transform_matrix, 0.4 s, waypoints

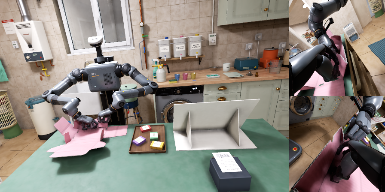R 476 -79 2, 1 0 -100, 3 100 1, 27, tips 16 16 107, 27 76 109, 6 44 75, -13 40 67. L 464 19 36, 2 -24 -97, -13 96 -24, 0, tips 17 -38 107, 24 -50 108, 6 -44 69, -13 -41 62. Base. Camera 1535 335 614, -94 1 -35, 5 99 -10
right matrix: -0.999 0.032 0.011 0.476 0.032 0.999 0.005 -0.079 -0.010 0.005 -1.000 0.002; gripper: 0.027; thumb: 0.016 0.016 0.107; index: 0.027 0.076 0.109; middle: 0.006 0.044 0.075; ring: -0.013 0.040 0.067
left matrix: -0.992 -0.126 0.017 0.464 -0.126 0.962 -0.244 0.019 0.014 -0.244 -0.970 0.036; gripper: 0.000; thumb: 0.017 -0.038 0.107; index: 0.024 -0.050 0.108; middle: 0.006 -0.044 0.069; ring: -0.013 -0.041 0.062
base: 0.000 0.000 0.000

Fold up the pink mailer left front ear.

right matrix: -1.000 0.028 0.008 0.475 0.028 1.000 -0.002 -0.082 -0.009 -0.002 -1.000 -0.008; gripper: 0.031; thumb: 0.017 0.016 0.108; index: 0.027 0.080 0.112; middle: 0.006 0.044 0.074; ring: -0.013 0.040 0.066
left matrix: -0.992 -0.129 0.007 0.478 -0.129 0.982 -0.142 0.039 0.011 -0.141 -0.990 0.084; thumb: 0.017 -0.036 0.107; index: 0.025 -0.055 0.109; middle: 0.006 -0.044 0.073; ring: -0.013 -0.040 0.065
